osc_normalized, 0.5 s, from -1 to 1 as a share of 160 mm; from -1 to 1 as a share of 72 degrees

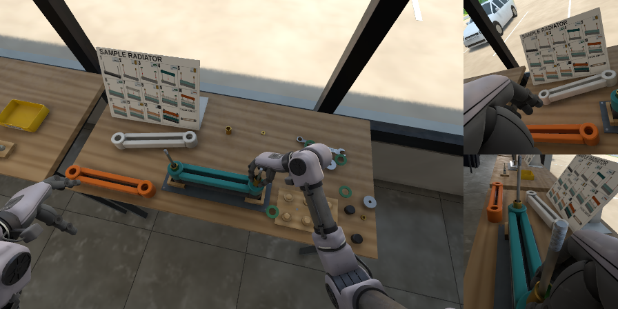R 434 -172 152, -23 36 -90, 86 51 -2, 16, tips 15 30 124, 22 59 125, 5 62 125, -12 43 55, -28 40 51. L 450 311 336, 0 -20 -98, -100 0 0, 96, tips 15 12 123, 26 -105 124, 5 -106 125, -16 -106 122, -40 -102 103. Base. Head -17 64. Camera 219 -18 873, 42 -13 -90, -30 -96 0

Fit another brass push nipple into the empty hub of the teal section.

[-0.006, -0.009, -0.044, -0.080, -0.064, 0.000, 0.97, 0.000, 0.000, 0.000, 0.000, 0.000, 0.000, 0.000, 0.000, 0.000, 0.000, 0.000, 0.000, 0.000, 0.000, 0.000, 0.000, 0.000, 0.000, 0.000, 0.000, 0.000, -1.00, 0.000, 0.000, 0.000, 0.000, 0.000, 0.000, 0.000, 0.000, 0.000, 0.000, 0.000, 0.000, 0.000, 0.000, 0.000, 0.000, 0.000, 0.000, 0.000, 0.000]
